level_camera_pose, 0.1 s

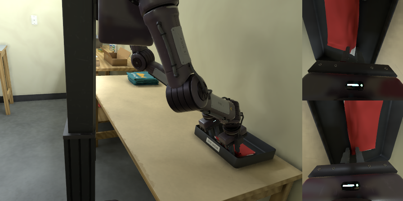R 415 521 829, 37 91 21, 83 -42 37, 18. L 361 521 949, 40 91 13, -83 42 -37, 18. Base. Camera 1346, 3 36 93, 100 -9 0
R604630457537591521583458537018 L590630487540591513417542463018 B500500500

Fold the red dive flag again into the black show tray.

R603630457534592520584460538018 L589630487538592512416539462018
